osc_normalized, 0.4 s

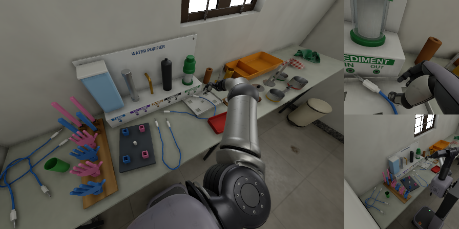R 555 -546 62, 27 40 -88, 83 -56 0, 15, tips 13 20 104, 13 59 106, 5 36 62, -9 34 56. Base. Head -29 53. Camera 116 -39 624, 53 -29 -80, -48 -87 0

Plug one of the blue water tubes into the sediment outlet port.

[0.067, 0.164, -0.152, 0.023, -0.010, 0.045, 0.64, 0.000, 0.000, 0.000, 0.000, 0.000, 0.000, 0.000, 0.000, 0.000, 0.000, 0.000, 0.000, 0.000, 0.000, 0.000, 0.000, 0.000]
